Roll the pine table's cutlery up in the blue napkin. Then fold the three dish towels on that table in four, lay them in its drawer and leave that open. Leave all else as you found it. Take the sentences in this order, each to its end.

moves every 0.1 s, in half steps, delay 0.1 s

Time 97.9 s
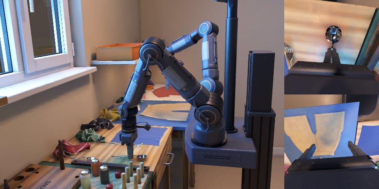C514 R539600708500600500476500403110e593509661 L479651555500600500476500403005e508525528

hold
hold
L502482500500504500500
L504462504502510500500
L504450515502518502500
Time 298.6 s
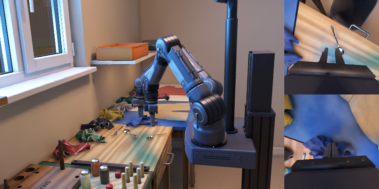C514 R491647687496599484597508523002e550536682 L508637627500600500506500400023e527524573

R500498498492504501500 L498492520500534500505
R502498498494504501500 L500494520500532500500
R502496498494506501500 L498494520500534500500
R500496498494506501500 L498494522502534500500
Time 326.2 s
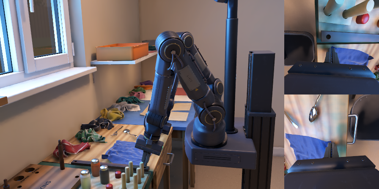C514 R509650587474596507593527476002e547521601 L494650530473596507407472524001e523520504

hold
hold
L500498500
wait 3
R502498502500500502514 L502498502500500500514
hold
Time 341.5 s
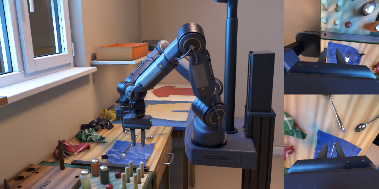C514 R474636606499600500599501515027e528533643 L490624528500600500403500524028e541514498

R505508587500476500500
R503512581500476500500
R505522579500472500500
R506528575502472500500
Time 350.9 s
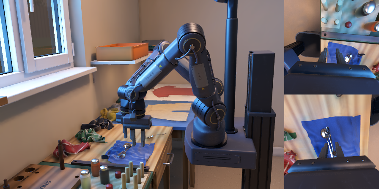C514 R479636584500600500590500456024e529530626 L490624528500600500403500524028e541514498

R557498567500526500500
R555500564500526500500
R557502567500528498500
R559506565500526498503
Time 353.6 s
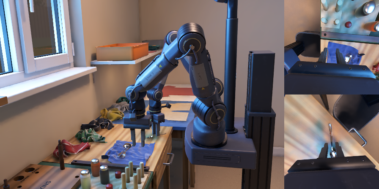C514 R512651620500600500554500416024e539521638 L490624528500600500403500524028e541514498

hold
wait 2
R502498500500500500494
hold
hold
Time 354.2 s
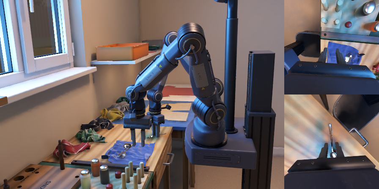C514 R512651620501600500553500415023e539521637 L490624528500600500403500524028e541514498

R502500500500500500494
hold
R502500500500500500496
hold
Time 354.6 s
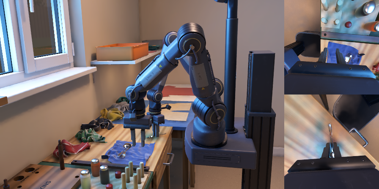C514 R512651620501600500553500415007e539521637 L490624528500600500403500524028e541514498

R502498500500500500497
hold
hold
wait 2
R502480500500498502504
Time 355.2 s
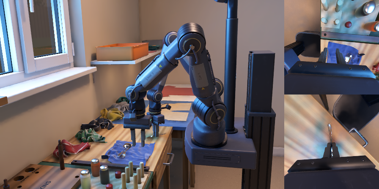C514 R512651620501600500553500415005e539521637 L490624528500600500403500524028e541514498

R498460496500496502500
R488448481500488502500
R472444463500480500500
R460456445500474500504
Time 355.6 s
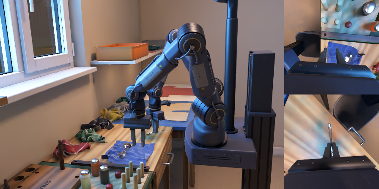C514 R510643618500600500559500419007e545517639 L490624528500600500403500524028e541514498

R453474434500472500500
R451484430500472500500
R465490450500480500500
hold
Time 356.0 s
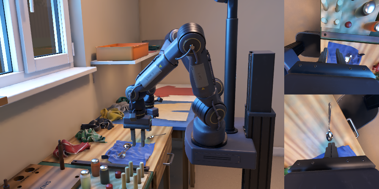C514 R500637604500600500574500433000e541520634 L490624528500600500403500524028e541514498

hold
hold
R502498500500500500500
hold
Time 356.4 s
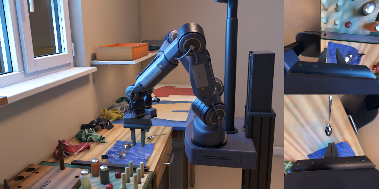C514 R499637603500600500575500434000e540520634 L490624528500600500403500524028e541514498

R505500507500502500507
R514500518500504500500
R525502529500508500513
R536506540500514502500
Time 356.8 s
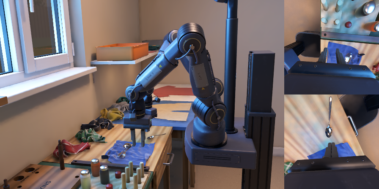C514 R501637605500600500573500432000e542518636 L490624528500600500403500524028e541514498

R539514547500514502518
R539522547498514500500
R536534540498512500500
R527544531500508500500
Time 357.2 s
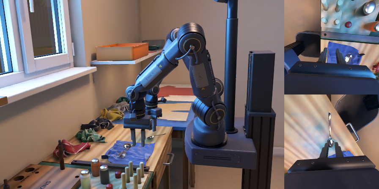C514 R509641614500600499566500425021e544517639 L490624528500600500403500524028e541514498

R518546518
R509540509500502500500
R504526504
hold
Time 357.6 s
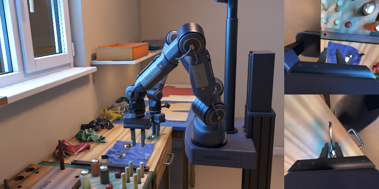C514 R512651618500600499564500423021e539521637 L490624528500600500403500524028e541514498

hold
R502500500
R502500500
hold
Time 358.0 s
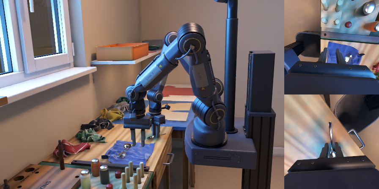C514 R512651618500600500564500423021e539521637 L490624528500600500403500524028e541514498

hold
R502500500
hold
hold
R502500500
hold
hold
hold
R502500500500500500492
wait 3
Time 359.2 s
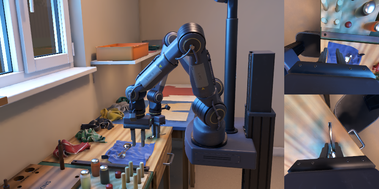C514 R512652618500600500564500423021e538521637 L490624528500600500403500524028e541514498

hold
R502498502500500500495
hold
R500498500500500500497
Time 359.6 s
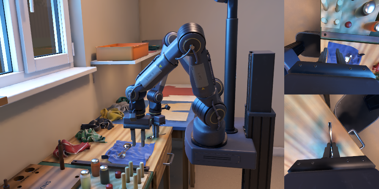C514 R512652618500600500564500423006e538521637 L490624528500600500403500524028e541514498

hold
R502500500
hold
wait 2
R502492500
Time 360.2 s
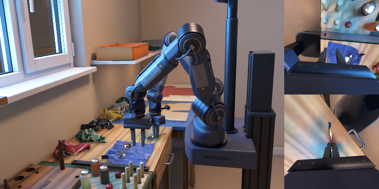C514 R512652618500600500564500423005e538522637 L490624528500600500403500524028e541514498

R502486500
R502480500
R502474498
R498472496
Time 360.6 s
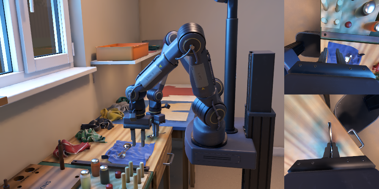C514 R512648618500600500564500423005e542519638 L490624528500600500403500524028e541514498

R497474494502498502500
R497480494
R498486496500496500500
R498492498
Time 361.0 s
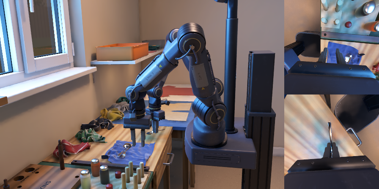C514 R511644616499600501565501424005e545517639 L490624528500600500403500524028e541514498

hold
hold
hold
R493496491500496500500
R482492478500492500500
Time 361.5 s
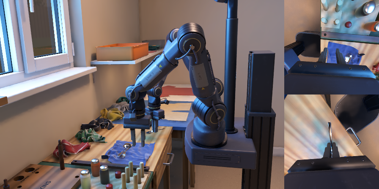C514 R511643616500600500566500424005e544517639 L490624528500600500403500524028e541514498

R472488463500488500500
R467488456500484500500
R463488452500482500500
R461490449500482500500
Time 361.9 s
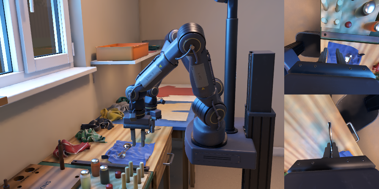C514 R504641608500600500573500432005e541520635 L490624528500600500403500524028e541514498

R459490449500482502500
R461492449498482502500
R461494449498480500500
R459496449500480500500
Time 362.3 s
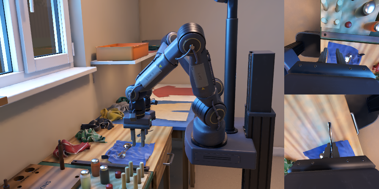C514 R495639596500600500582500442005e535524631 L490624528500600500403500524028e541514498

R459498449500480500500
R461500449500480502500
R461500449500480502500
R461502449500480500500
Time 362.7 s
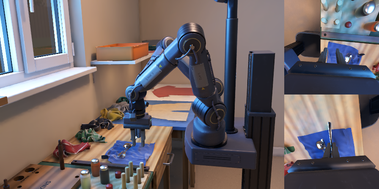C514 R486639585500600500590500456005e529530625 L490624528500600500403500524028e541514498

R461506449500480500500
R461508451498480502500
R461508449498480502500
R463508452500482502500
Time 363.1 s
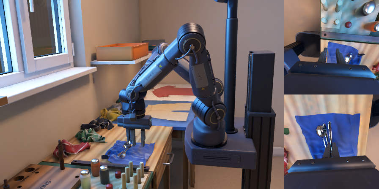C514 R477641574500600500595500470005e522538618 L490624528500600500403500524028e541514498

R472508461500484500500
R481506474500488500500
R489504487
R498500496
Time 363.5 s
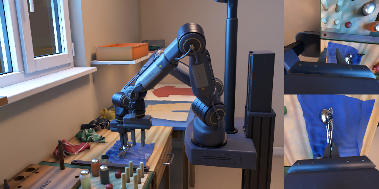C514 R471643566500600500598500480005e519545613 L490624528500600500403500524028e541514498

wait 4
R502498502
hold
hold
R504510496500496500500
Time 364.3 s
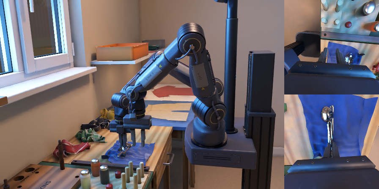C514 R470643566500600500598500480005e520544613 L490624528500600500403500524028e541514498

R505520492
R503516494
R502506500498498500500
hold
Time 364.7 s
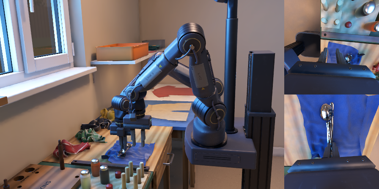C514 R471646565500600500598500482005e519546612 L490624528500600500403500524028e541514498

hold
hold
R502500500
R502502500
R502504502
